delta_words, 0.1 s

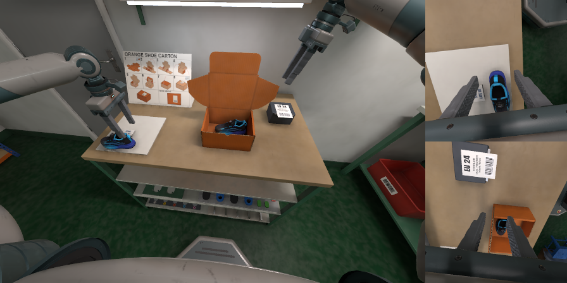R 306 266 576, -26 97 0, -14 -4 -99, 44. L -364 414 438, 1 100 1, -8 2 -100, 76. Base. Head 6 49. Camera 547, 0 75 66, 100 0 0

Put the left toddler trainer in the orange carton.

R right 0 L left 70 down 7 away 8 tipnear 1 tipleft 1 open 3 B500500500
